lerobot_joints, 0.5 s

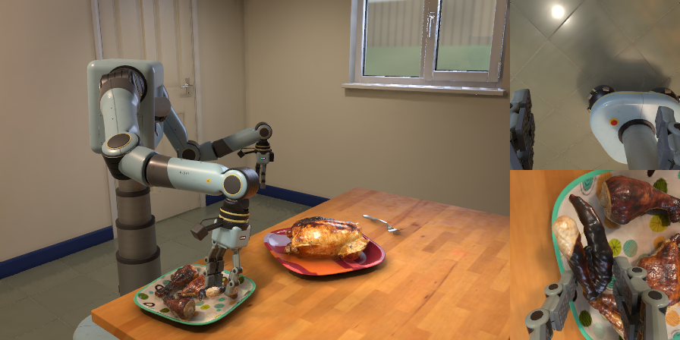R joints 15 65 58 52 -95 -72, 315 -751 804, -20 -11 -97, -69 72 6, 36. L joints 26 0 88 0 -113 0, 492 242 738, -5 0 -100, 0 -100 0, 104. Torso joints 388. Camera 322 -1674 1303, 7 96 -25, 100 -8 -2
{"right_j1.pos": 15.4, "right_j2.pos": 65.2, "right_j3.pos": 58.4, "right_j4.pos": 51.9, "right_j5.pos": -94.8, "right_j6.pos": -72.5, "right_grip.pos": 35, "left_j1.pos": 26.0, "left_j2.pos": 0.1, "left_j3.pos": 88.2, "left_j4.pos": 0.1, "left_j5.pos": -113.3, "left_j6.pos": 0.0, "left_grip.pos": 100, "t1.pos": 388.4}

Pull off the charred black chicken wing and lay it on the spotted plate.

{"right_j1.pos": 15.6, "right_j2.pos": 64.4, "right_j3.pos": 57.6, "right_j4.pos": 51.1, "right_j5.pos": -94.0, "right_j6.pos": -72.9, "right_grip.pos": 32, "left_j1.pos": 26.0, "left_j2.pos": 0.1, "left_j3.pos": 88.2, "left_j4.pos": 0.2, "left_j5.pos": -113.3, "left_j6.pos": 0.1, "left_grip.pos": 100, "t1.pos": 388.4}
